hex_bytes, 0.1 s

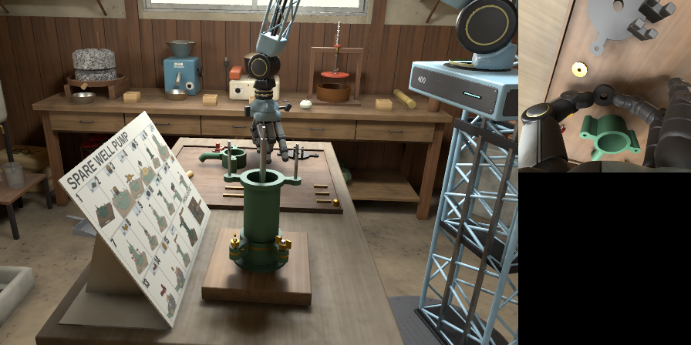R 22 468 1372, 0 100 0, 39 0 -92, 29, tips 0 -29 158, 30 111 168, 0 24 160, -30 113 167. Base. Camera 1392, 1 37 93, 100 -2 0

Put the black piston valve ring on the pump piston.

8007FE7E6800800800E7F8008108028007ED80B8007F37FC8007DD813800800800
